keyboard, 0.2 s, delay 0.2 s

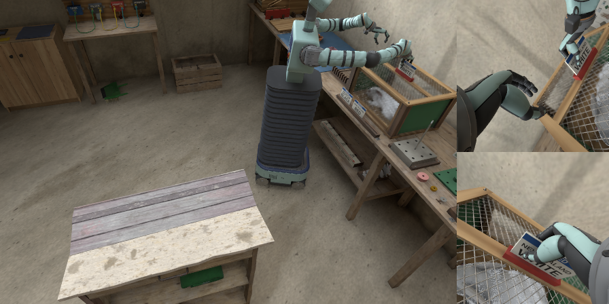R 1127 934 1720, 2 97 22, 98 -6 18, 1, tips 13 31 105, 18 44 106, 3 46 106. L 1013 847 1878, 37 93 -7, -92 37 15, 33, tips 12 -16 104, 18 -62 105, 3 -62 105. Base. Camera 1241, 0 71 71, 100 0 0

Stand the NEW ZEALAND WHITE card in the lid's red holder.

R> f2 s1 z6 thumb 0 -3 0 index 0 3 0 middle 0 2 0
